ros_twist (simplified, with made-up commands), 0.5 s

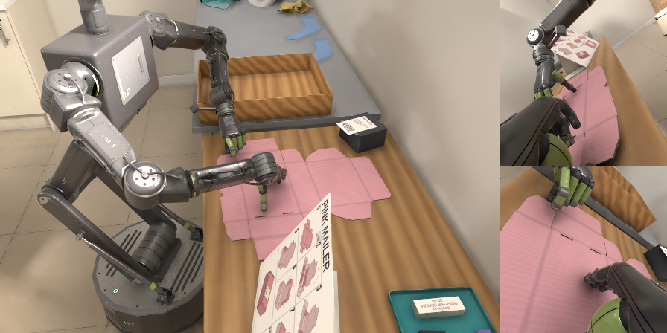R 510 -60 795, 1 4 -100, -9 100 4, 96, tips 14 -14 123, 21 106 124, 4 105 125, -13 107 122, -28 104 102. L 350 80 800, 19 -32 -93, -51 78 -37, 32, tips 17 -14 108, 16 -77 108, 6 -44 74, -10 -40 66, -21 -39 60. Base. Camera 745 -954 1639, -24 74 -62, 96 28 -3

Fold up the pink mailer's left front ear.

right_twist: {linear: {x: -0.001, y: 0.001, z: 0.001}, angular: {x: 0.00, y: 0.00, z: 0.00}}
right_gripper: {position: 0.096}
right_thumb: {thumb_x: 0.002, thumb_y: 0.001, thumb_z: 0.001}
right_index: {index_x: 0.000, index_y: 0.000, index_z: 0.000}
right_middle: {middle_x: 0.000, middle_y: 0.002, middle_z: 0.000}
right_ring: {ring_x: 0.000, ring_y: 0.000, ring_z: 0.000}
right_little: {little_x: 0.000, little_y: 0.000, little_z: 0.000}
left_twist: {linear: {x: 0.043, y: -0.092, z: 0.102}, angular: {x: -0.14, y: -0.10, z: 0.00}}
left_gripper: {position: 0.027}
left_thumb: {thumb_x: -0.002, thumb_y: -0.005, thumb_z: -0.002}
left_index: {index_x: 0.000, index_y: 0.000, index_z: 0.000}
left_middle: {middle_x: 0.000, middle_y: 0.000, middle_z: 0.000}
left_ring: {ring_x: 0.000, ring_y: 0.000, ring_z: 0.000}
left_little: {little_x: 0.000, little_y: 0.000, little_z: 0.000}
cmd_vel: {linear: {x: 0.000, y: 0.000}, angular: {z: 0.000}}
